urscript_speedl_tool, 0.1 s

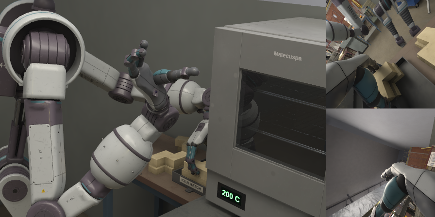R 18 232 1072, 50 -56 -67, -86 -43 -28, 119, tips 21 -14 152, 30 130 154, 6 130 155. L 181 742 1598, 28 95 -13, 73 -12 67, 93, tips 21 -1 153, 30 -114 154, 6 -114 154. Base. Camera 1642, 1 31 95, 100 -3 0

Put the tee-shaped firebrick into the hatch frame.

speedl(in_tool([0.000, 0.000, 0.000, 0.00, 0.00, 0.00]), a=5) # right
rq_move(0) # right
set_thumb([0.000, 0.000, 0.000]) # right
set_index([0.000, 0.000, 0.000]) # right
set_middle([0.000, 0.000, 0.000]) # right
speedl(in_tool([0.012, -0.003, 0.037, 0.00, 0.00, 0.00]), a=5) # left
rq_move(88) # left
set_thumb([0.000, 0.000, 0.000]) # left
set_index([0.000, 0.000, 0.000]) # left
set_middle([0.000, 0.000, 0.000]) # left
set_base([0.000, 0.000, 0.00])
